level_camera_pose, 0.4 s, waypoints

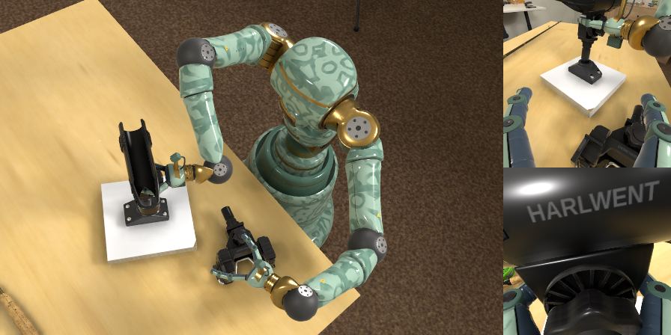R -114 931 485, -97 1 -23, -22 12 97, 40, tips 0 -26 95, 0 25 96. L 87 935 330, -76 24 60, 62 0 79, 83, tips 0 50 96, 0 -49 97. Camera 1113, 12 86 49, 99 -14 0
R472733371403501477478512597040t500500500i500500500 L522734332424524560562500579083t500500500i500500500

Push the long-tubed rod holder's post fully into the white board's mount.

R472735371403500477477508597025t500529489i500454465
